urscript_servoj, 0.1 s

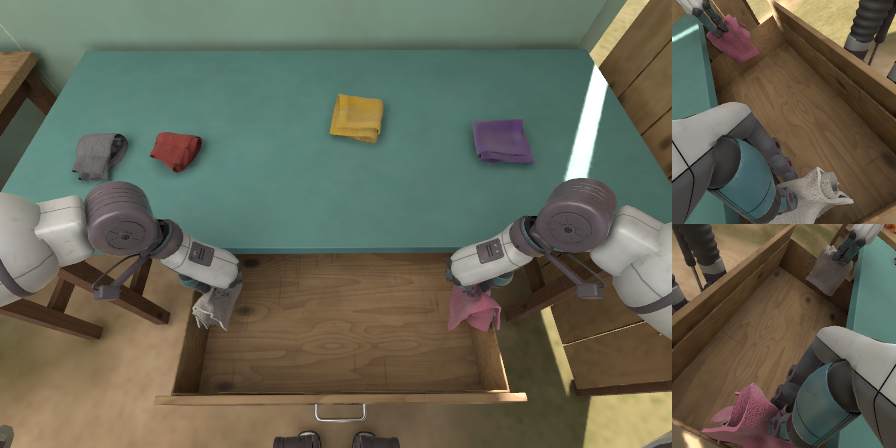R joints 23 65 -27 130 71 -72 -45, 393 -273 806, 0 -24 -97, 0 97 -24, 5, tips 21 36 154, 30 61 154, 6 64 156. L joints 63 72 -76 130 72 -55 -36, 392 246 794, 0 24 -97, 1 97 24, 4, tips 20 -39 154, 31 -63 155, 5 -63 155. Torso joints 491. Base. Head 0 60. Camera 175 0 1440, 50 0 -87, 0 -100 0
servoj([0.3995, 1.1258, -0.4731, 2.2768, 1.2320, -1.2587, -0.7882]) # right
rq_move(244) # right
set_thumb([0.021, 0.036, 0.154]) # right
set_index([0.030, 0.061, 0.154]) # right
set_middle([0.006, 0.064, 0.156]) # right
servoj([1.1075, 1.2641, -1.3343, 2.2747, 1.2493, -0.9648, -0.6282]) # left
rq_move(247) # left
set_thumb([0.020, -0.039, 0.154]) # left
set_index([0.031, -0.063, 0.155]) # left
set_middle([0.005, -0.063, 0.155]) # left
set_torso([0.491])
set_base([0.000, 0.000, 0.0000])
set_head([0.0011, 1.0523])

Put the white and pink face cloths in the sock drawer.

servoj([0.3965, 1.1264, -0.4735, 2.2734, 1.2315, -1.2549, -0.7927]) # right
rq_move(255) # right
set_thumb([0.024, 0.061, 0.147]) # right
set_index([0.029, 0.049, 0.149]) # right
set_middle([0.007, 0.054, 0.151]) # right
servoj([1.1062, 1.2652, -1.3348, 2.2728, 1.2500, -0.9628, -0.6316]) # left
rq_move(255) # left
set_thumb([0.023, -0.064, 0.146]) # left
set_index([0.029, -0.050, 0.150]) # left
set_middle([0.007, -0.056, 0.152]) # left
set_base([0.000, 0.000, 0.0001])
set_head([0.0011, 1.0551])
